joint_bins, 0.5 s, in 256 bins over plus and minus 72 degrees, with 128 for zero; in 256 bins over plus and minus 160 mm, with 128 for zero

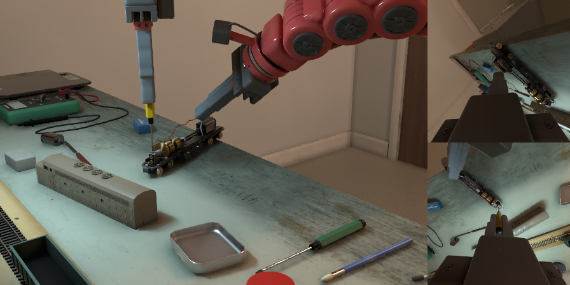R joints 48 29 -30 -3 -3 -26 -136, 654 -189 971, 0 0 -100, 50 87 0, 10. L joints -42 6 10 19 51 -19 -172, 527 -247 909, 23 -75 -62, 45 65 -61, 0. Torso joints 831. Camera 991 447 1140, -54 -78 -32, -82 58 -3

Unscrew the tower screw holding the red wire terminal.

128 128 128 128 128 128 128 2 128 128 128 128 128 128 128 1 128
